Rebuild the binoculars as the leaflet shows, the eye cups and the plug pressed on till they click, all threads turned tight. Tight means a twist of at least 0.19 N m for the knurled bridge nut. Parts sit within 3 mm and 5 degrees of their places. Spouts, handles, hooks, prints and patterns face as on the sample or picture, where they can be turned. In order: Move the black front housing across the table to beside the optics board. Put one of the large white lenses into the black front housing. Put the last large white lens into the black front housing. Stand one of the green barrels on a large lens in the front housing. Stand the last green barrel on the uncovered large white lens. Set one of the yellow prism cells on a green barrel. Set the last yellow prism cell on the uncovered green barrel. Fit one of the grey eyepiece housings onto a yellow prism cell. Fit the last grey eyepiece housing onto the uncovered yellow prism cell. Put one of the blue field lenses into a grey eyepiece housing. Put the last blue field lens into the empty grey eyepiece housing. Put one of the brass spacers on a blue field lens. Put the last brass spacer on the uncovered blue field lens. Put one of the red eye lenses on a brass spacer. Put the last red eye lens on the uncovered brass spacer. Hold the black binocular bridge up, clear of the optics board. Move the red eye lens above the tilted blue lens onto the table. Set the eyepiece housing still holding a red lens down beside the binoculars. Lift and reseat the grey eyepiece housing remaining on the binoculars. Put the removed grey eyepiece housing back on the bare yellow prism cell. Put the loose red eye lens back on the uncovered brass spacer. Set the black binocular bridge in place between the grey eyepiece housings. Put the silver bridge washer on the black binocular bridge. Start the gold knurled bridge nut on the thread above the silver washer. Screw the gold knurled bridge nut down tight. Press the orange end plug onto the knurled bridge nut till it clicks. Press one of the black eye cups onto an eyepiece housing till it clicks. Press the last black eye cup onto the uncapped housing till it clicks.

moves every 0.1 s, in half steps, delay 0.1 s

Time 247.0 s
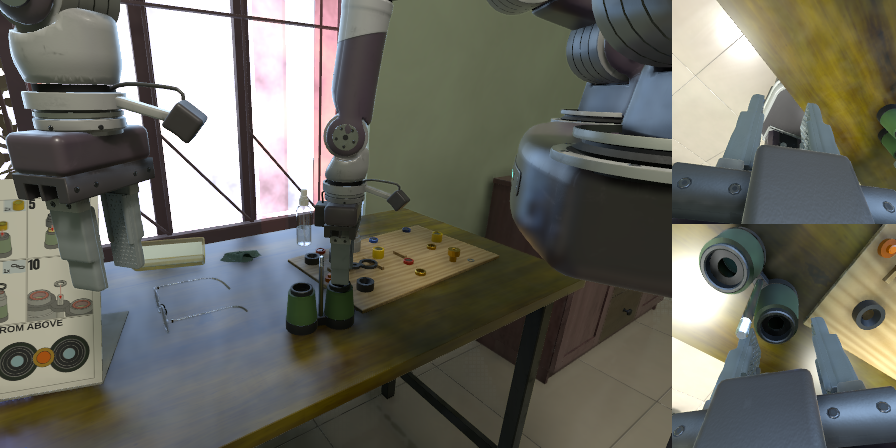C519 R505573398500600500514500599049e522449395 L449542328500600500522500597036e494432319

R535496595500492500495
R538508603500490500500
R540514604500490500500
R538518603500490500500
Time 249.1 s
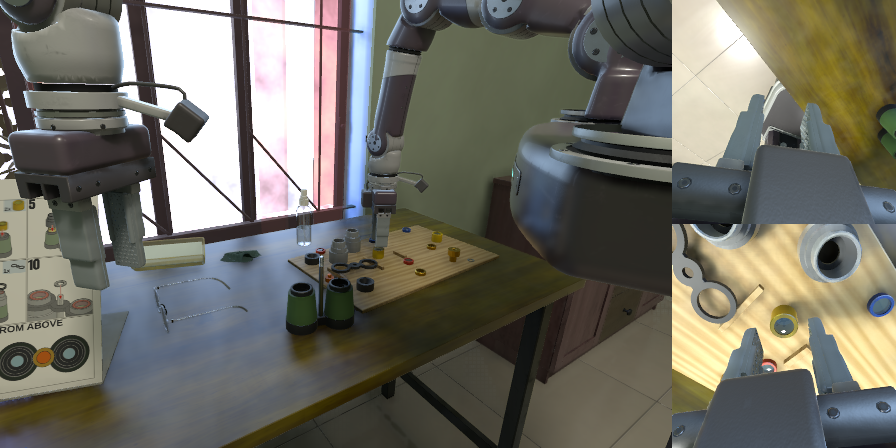C519 R527584461500600500494500600044e542460445 L449542329500600500522500597036e494432319

R501522499
R501524499
R501520499
R501512499
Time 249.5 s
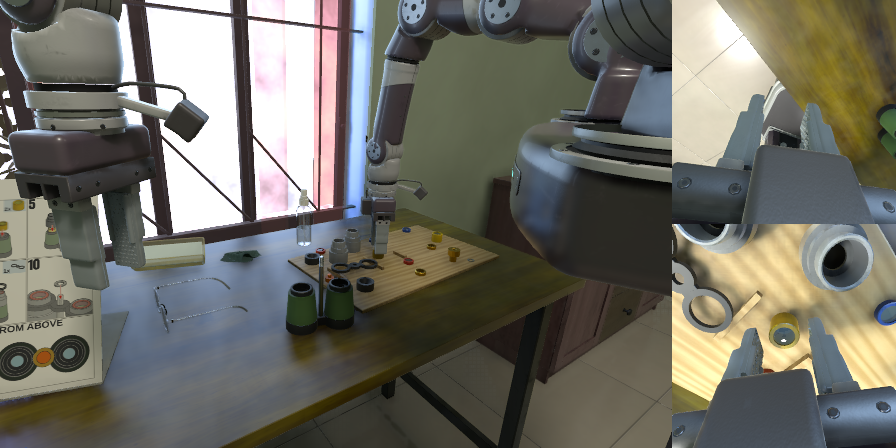C519 R527589460500600500494500600044e542464445 L449542329500600500522500597036e494432319

R501504499
hold
hold
R501498501500500500460
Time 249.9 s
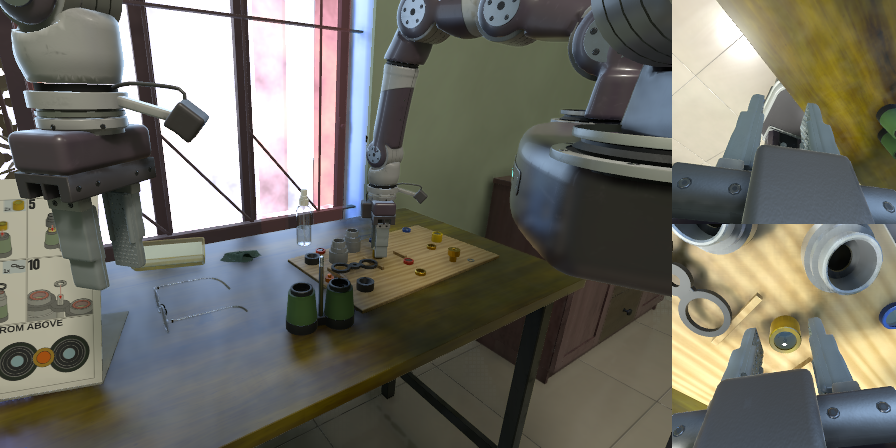C519 R527590460500600500494500600044e541466446 L449542329500600500522500597036e494432319

R501498501500500500460
R501498499500500500465
hold
R501496499
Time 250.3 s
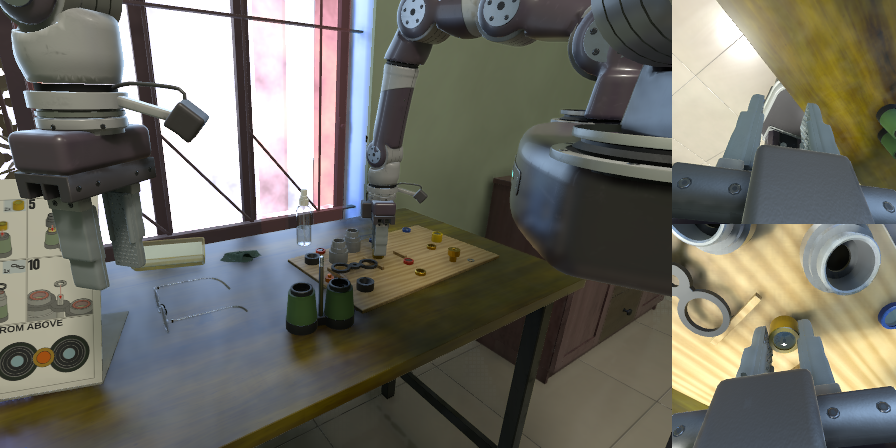C519 R527590460500600500494500600026e541466446 L449542329500600500522500597036e494432319

R501486499
R498472493
R486456474
R474446452500498500500
